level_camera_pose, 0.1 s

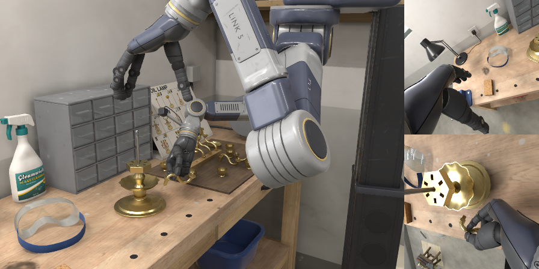R -76 431 1080, 6 29 -95, -47 85 23, 0, tips 14 38 124, 16 56 125, 7 45 63, -10 43 56, -22 42 51. L -82 123 694, 0 100 0, 96 0 -28, 96, tips 15 12 123, 21 -106 124, 4 -106 125, -13 -107 122, -28 -104 102. Base. Camera 536, 0 28 96, 100 0 0
R481608520506529405453585523000t500500500i500500500m500500500r500500500l500500500 L480531423500600500596500472096t500500500i500500500m500500500r500500500l500500500 B500500500

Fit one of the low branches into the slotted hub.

R482607527506517402462592513000t504513496i502487495
